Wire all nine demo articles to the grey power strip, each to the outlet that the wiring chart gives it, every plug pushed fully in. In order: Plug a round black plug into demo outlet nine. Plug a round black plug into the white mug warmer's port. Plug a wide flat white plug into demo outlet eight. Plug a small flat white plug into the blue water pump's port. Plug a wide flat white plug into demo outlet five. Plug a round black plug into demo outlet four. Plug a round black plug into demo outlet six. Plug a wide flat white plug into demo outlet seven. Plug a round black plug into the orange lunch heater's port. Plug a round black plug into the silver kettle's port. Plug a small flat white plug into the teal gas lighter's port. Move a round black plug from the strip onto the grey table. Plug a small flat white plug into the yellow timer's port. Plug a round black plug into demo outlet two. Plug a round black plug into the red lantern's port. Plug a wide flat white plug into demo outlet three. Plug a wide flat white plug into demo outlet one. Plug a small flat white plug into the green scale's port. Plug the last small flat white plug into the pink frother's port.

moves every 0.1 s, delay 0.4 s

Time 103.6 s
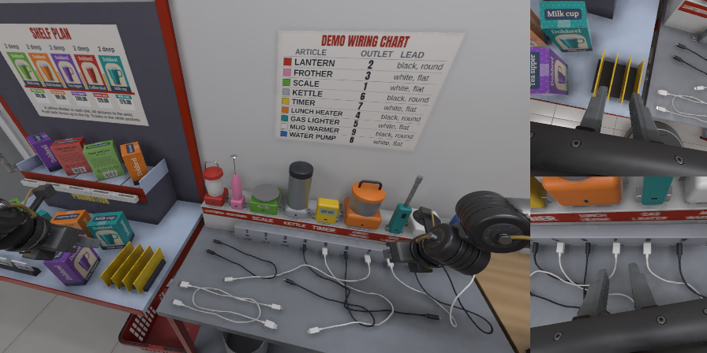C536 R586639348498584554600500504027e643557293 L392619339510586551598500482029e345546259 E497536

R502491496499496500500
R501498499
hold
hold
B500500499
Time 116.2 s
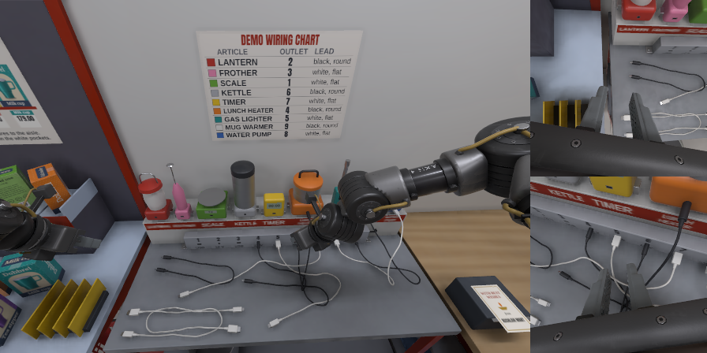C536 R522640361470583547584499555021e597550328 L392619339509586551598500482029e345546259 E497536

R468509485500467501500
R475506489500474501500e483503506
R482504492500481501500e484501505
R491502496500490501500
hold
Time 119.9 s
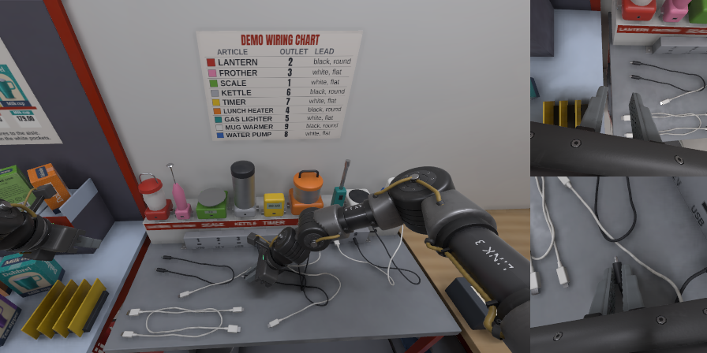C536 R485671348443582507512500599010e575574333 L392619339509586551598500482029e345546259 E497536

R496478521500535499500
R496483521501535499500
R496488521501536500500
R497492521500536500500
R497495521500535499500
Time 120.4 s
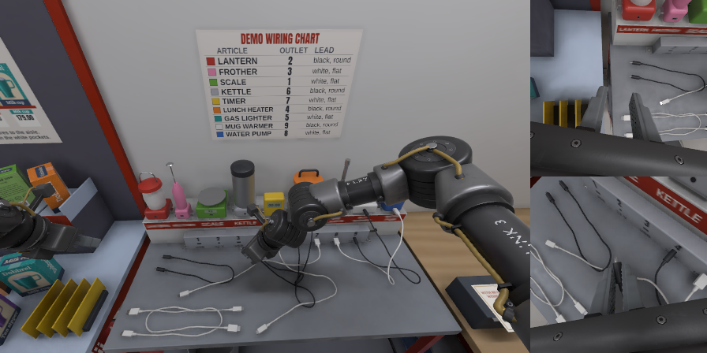C536 R484647356454582534559500580010e572560334 L392618339509586551598500482029e345546259 E497536

R497496520500532499500
R497497516500526499500
R499499511500518499500
R500500505500510500500
hold
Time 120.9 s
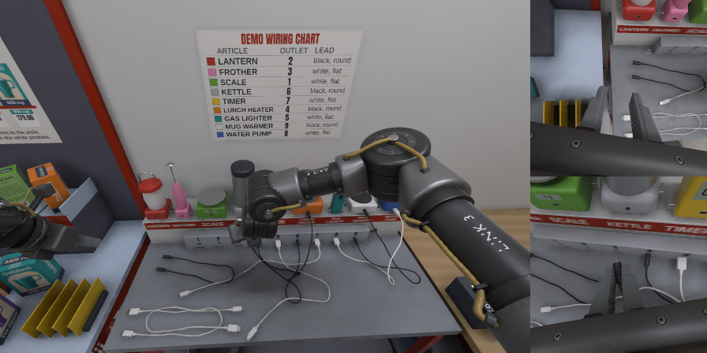C536 R482641367481582554594500533010e551557333 L392618339509586551598500482029e346546259 E497536

hold
hold
hold
hold
hold
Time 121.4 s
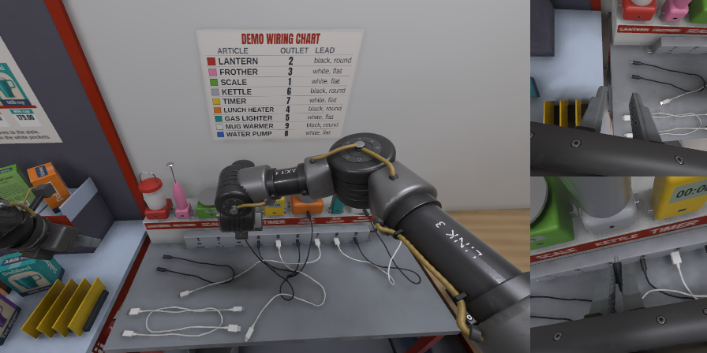C536 R482640372496582557600500506010e540558331 L392618339509586551598500482029e346546259 E497536

R500504511
R500507521
R500508526
R499506523501500500500e495504500
R500503518e495500500
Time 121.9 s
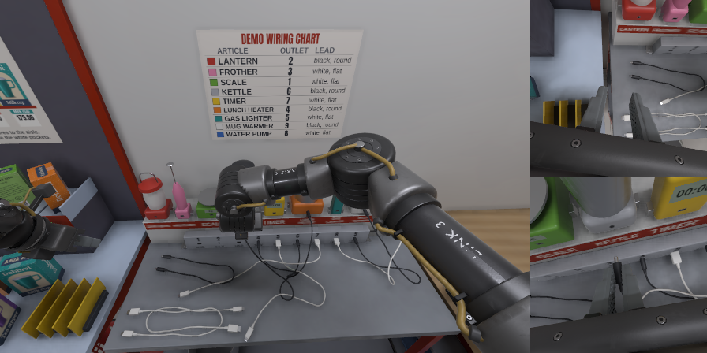C536 R482640372496582557600500506010e540558331 L392618339510586551598500482029e346546259 E497536

R500500514
R500499510
R499500509
R499500509
R499500511
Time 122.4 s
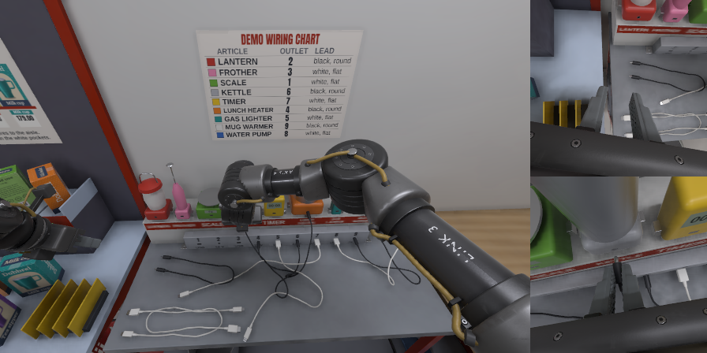C536 R481644382497582557600500506010e538561330 L392619339509586551598500482029e346546259 E497536

R499500513
R499500514
R499500512
hold
hold
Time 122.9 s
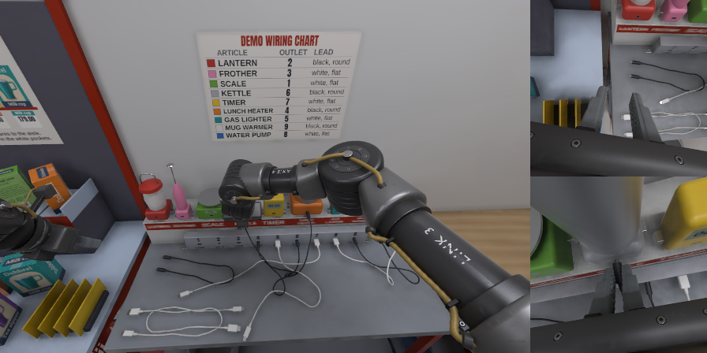C536 R481644386497583556600499506010e536562331 L392619339509586551598500482029e345546260 E497536

hold
R500500505501500500500
R500500501500500500511
R500500500
hold
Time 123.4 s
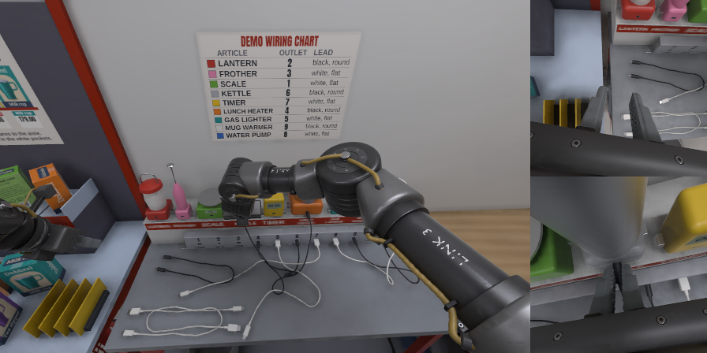C536 R481644387497583556600499506010e535562331 L392619339509586551598500482029e345546260 E497536

hold
R501499498
R501494490
R501488479500499500503
R502484465500492500500
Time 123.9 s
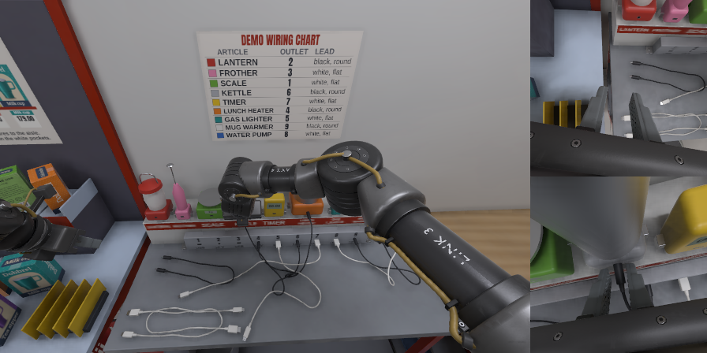C536 R481644386497583555600499506021e536561330 L392619339509586551598500482029e346546259 E497536

R503484457500484500500
R505492460500474500500
R505502468500468500500
R505509474500464500500
R504510476499463500500
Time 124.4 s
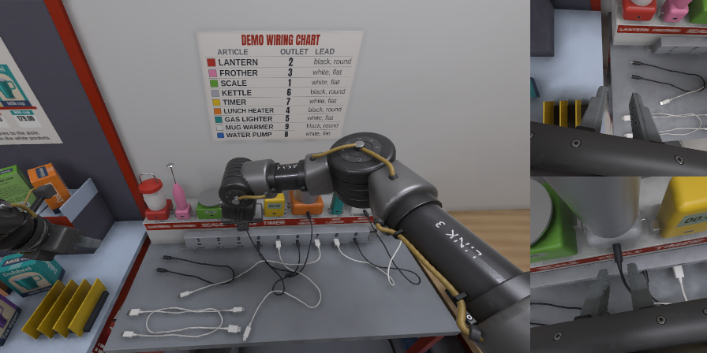C536 R482639376494583556599499513024e540558331 L392619339510586551598500482029e346546259 E497536

R504510475499462500500e546504501
R503509475500462501500
R504509475500462501500
R504508475499463501500
R504509475499463501500
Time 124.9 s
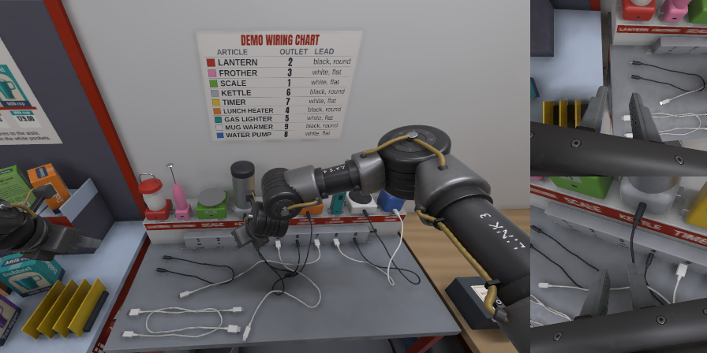C536 R483641362466583544578499563024e561556334 L392619339510586551598500482029e345546259 E497536

R503509475499462501500
R504510475500462501500
R504509475500463501500e499497500
R504509475499463500500e491496502
R503508476499464500500e483496502
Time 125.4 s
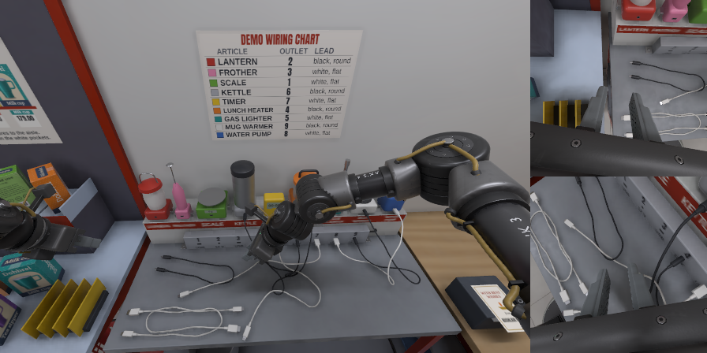C536 R485645350446583515526499597024e577558334 L392619339509586551598500482029e345546259 E497536

R503510475499464500500
R504511476499463500500
R503514476499463500500
R503518476500464500500
R504523476500465500500
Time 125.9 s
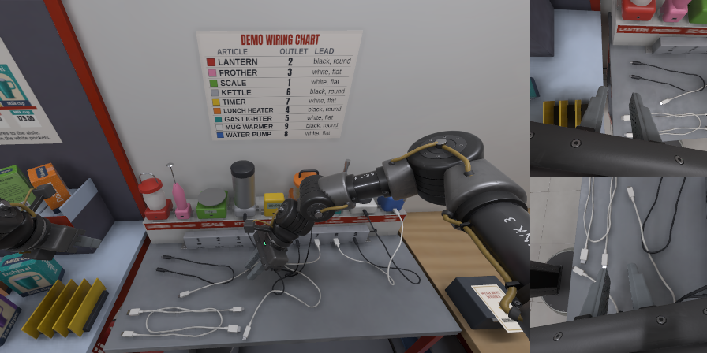C536 R487649337447583480464500593024e576558334 L392619339509586551598500482029e345546259 E497536

R504525477500466500500
R503523482499473500500
R502518487499480500500
R501510493500490500500
hold
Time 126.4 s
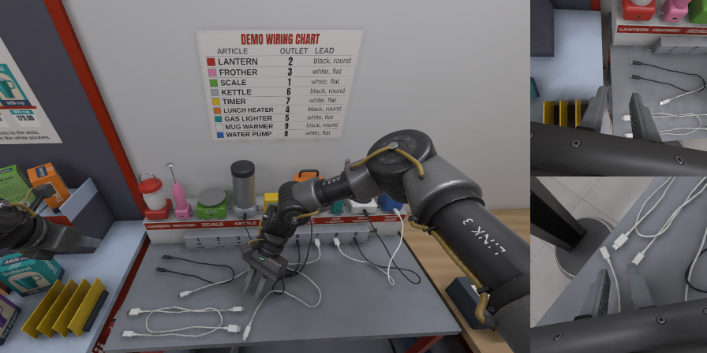C536 R489658326469582453417500555024e559558334 L392619339509586551598500482029e346546259 E497536

hold
hold
hold
R497507491500501500497
R494514482500503500496
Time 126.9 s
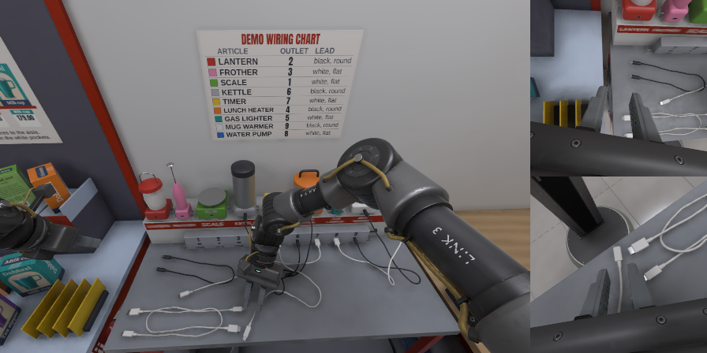C536 R490664321481582446406500534024e547561333 L392619339509586551598500482029e346546259 E497536

R493519478500503500500
R493518481500503500500
R495517487500502500500
R498514494
R500509499
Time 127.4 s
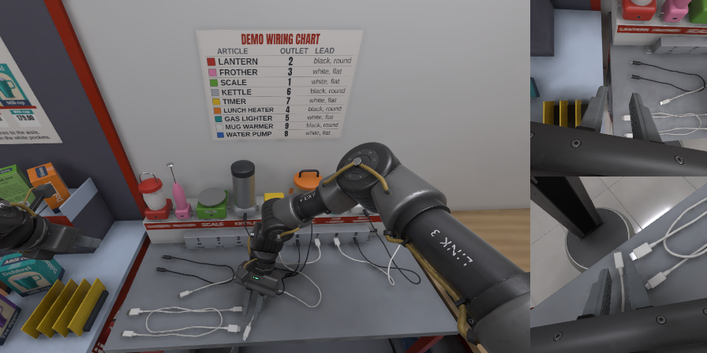C536 R489668317480582446407500536020e547563333 L392619339510586551598500482029e346546259 E497536

hold
R500500500
R500499500500500500497
hold
R500500500
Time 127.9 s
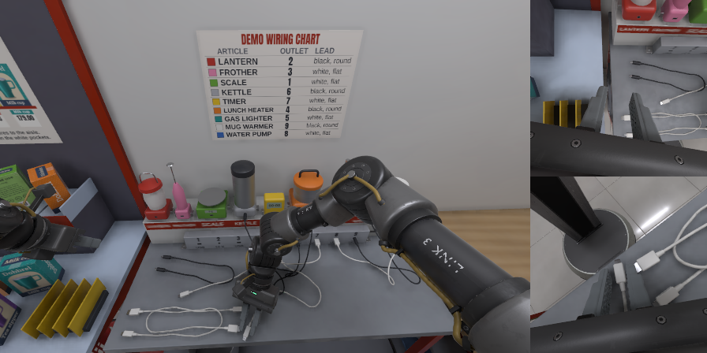C536 R487674312479582447408501538020e546570332 L392619339509586551598500482029e346546259 E497536

R500500500500500500497
hold
R501500500500500500497
hold
hold
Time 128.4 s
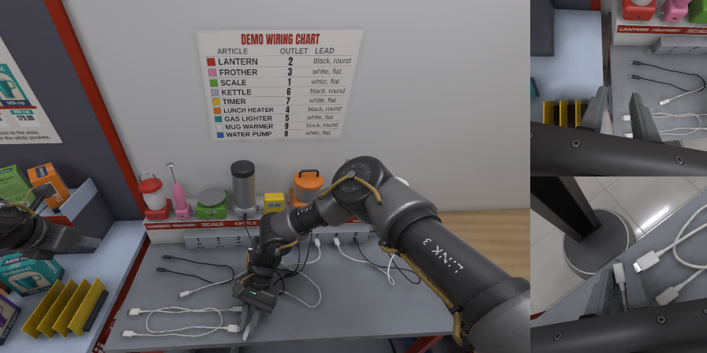C536 R487674312479582447408501538014e546570332 L392619339509586551598500482029e346546259 E497536

hold
R500502500
R500504500
R500506499
R500506499
hold
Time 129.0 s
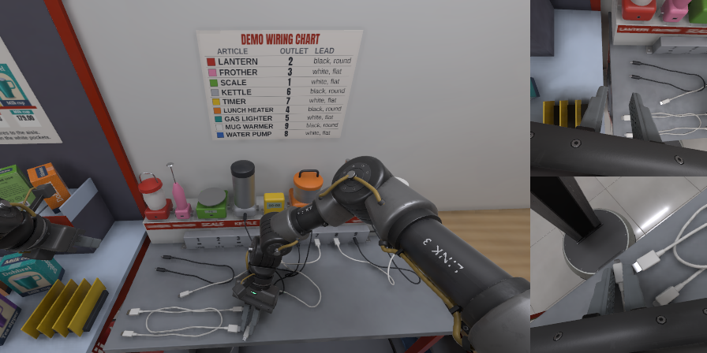C536 R487674312479582447408501538012e546570332 L392619339509586551598500482029e346546259 E497536

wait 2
R500503500501500500494
R500502500501500500494
R500501500500500500494
R500500500
hold
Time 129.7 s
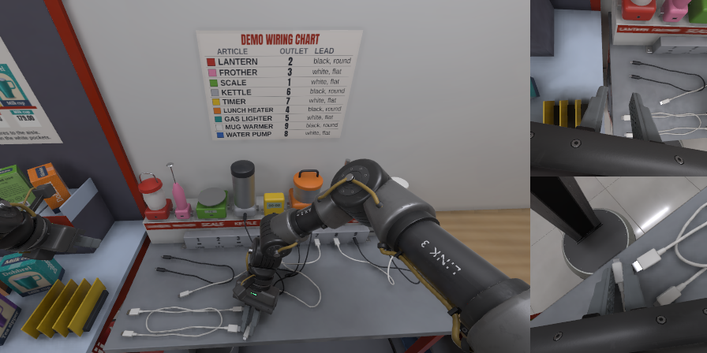C536 R487676313478582447408501538013e545571332 L392619339509586551598500482029e345546259 E497536

hold
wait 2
R500488499
R501476501500502500500
R509461508500509500500
R519455514500517500500
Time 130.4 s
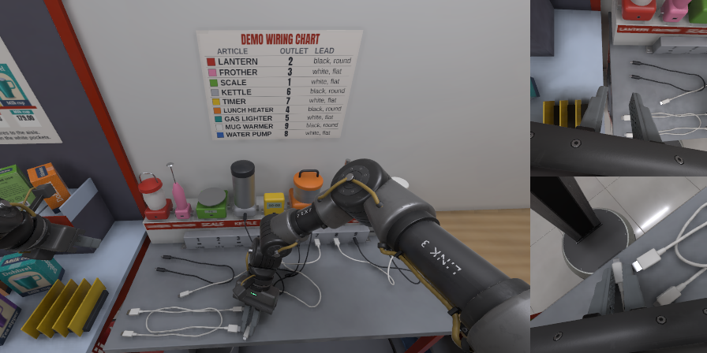C536 R487676312478582447408500538012e545571332 L392619339509586551598500482029e345546259 E497536

R530459523500526500500e573481504
R536471528499532501500e580491499
R540479532499535501500e580496492
R539480533500536501500
R538482532500535500500
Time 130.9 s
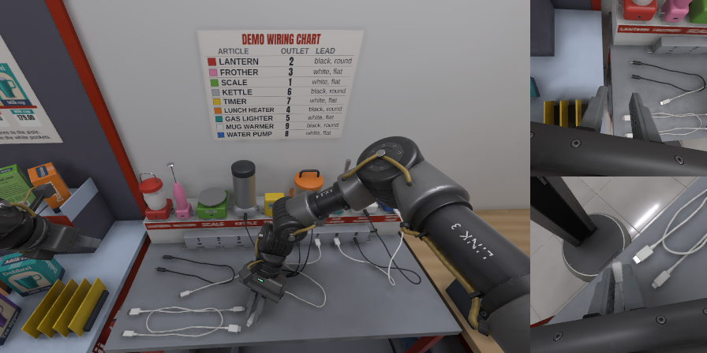C536 R492661316471582452415500552012e556561334 L392619339510586551598500482029e346546259 E497536

R537482531500535500500
R537485530500535500500
R536486530500536500500
R536489529500536500500
R535491529500536500500e534497479
